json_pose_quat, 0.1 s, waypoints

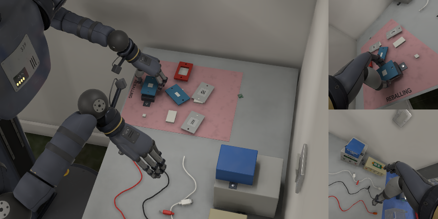R 524 -87 340, 0 0 -100, 100 0 0, 96, tips 15 -12 123, 21 106 124, 4 106 125, -13 107 122, -28 104 102. L 306 371 41, -2 3 -100, -98 -21 2, 48, tips 15 -15 124, 24 -78 125, 6 -78 125, -10 -42 56, -22 -42 51. Base. Camera 950 -743 1539, -29 54 -79, 91 42 -4
{"right": {"position": [0.524, -0.087, 0.340], "rotation": [0.000, 0.707, 0.707, 0.000], "gripper": 0.096, "thumb": [0.015, -0.012, 0.123], "index": [0.021, 0.106, 0.124], "middle": [0.004, 0.106, 0.125], "ring": [-0.013, 0.107, 0.122], "little": [-0.028, 0.104, 0.102]}, "left": {"position": [0.306, 0.371, 0.041], "rotation": [0.005, -0.779, 0.627, 0.019], "gripper": 0.048, "thumb": [0.015, -0.015, 0.124], "index": [0.024, -0.078, 0.125], "middle": [0.006, -0.078, 0.125], "ring": [-0.010, -0.042, 0.056], "little": [-0.022, -0.042, 0.051]}, "base": [0.000, 0.000, 0.000]}

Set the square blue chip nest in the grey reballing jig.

{"right": {"position": [0.524, -0.088, 0.340]}, "left": {"position": [0.306, 0.371, 0.029], "rotation": [0.006, -0.779, 0.627, 0.018], "gripper": 0.034, "thumb": [0.016, -0.028, 0.123], "index": [0.023, -0.072, 0.125], "middle": [0.006, -0.072, 0.124], "little": [-0.021, -0.041, 0.052]}, "base": [0.001, 0.000, 0.001]}
